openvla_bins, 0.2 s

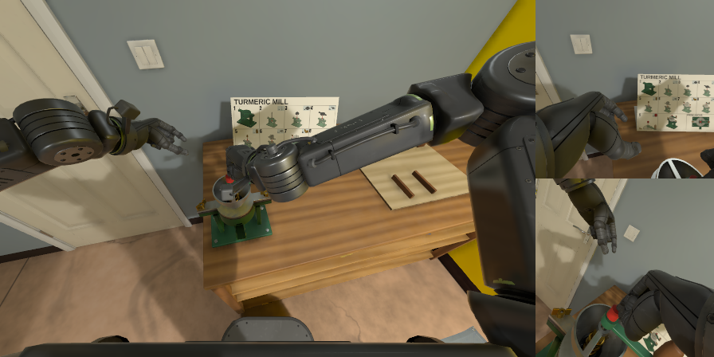R -89 -12 447, -36 45 82, -39 -87 31, 0, tips 18 37 67, 14 41 105, 5 37 62, -8 34 56, -19 33 50. L -201 -80 439, 61 33 72, 34 71 -62, 24, tips 13 -14 105, 12 -64 106, 5 -36 62, -8 -34 55, -18 -34 49. Base. Head 0 49. Camera 599, 0 -66 -75

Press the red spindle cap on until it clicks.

127 128 128 128 128 128 2 128 128 128 128 127 127 128 128 128 128 128 128 128 128 128 128 128 128 128 128 128 76 128 128 128 128 128 128 128 128 128 128 128 128 128 128 128 128 128 128 128 128
